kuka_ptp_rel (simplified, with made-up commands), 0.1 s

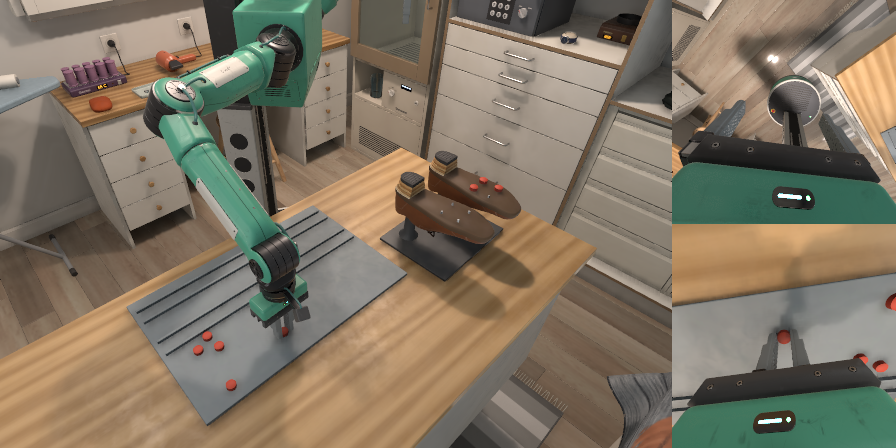R joints 69 109 -101 74 -74 63 -1, 197 -854 26, 0 -1 -100, -62 -78 1, 19. L joints 121 45 -89 119 -59 100 -104, 416 184 371, 0 0 -100, 0 -100 0, 110. Torso joints 633. Base. Camera 376 -1391 797, -9 75 -65, 99 12 0

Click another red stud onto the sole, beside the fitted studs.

R: PTP_REL {A1 -0.36, A2 0.56, A3 1.59, A4 0.65, A5 -0.53, A6 1.13, A7 0.46}
R: GRIP(9.8)
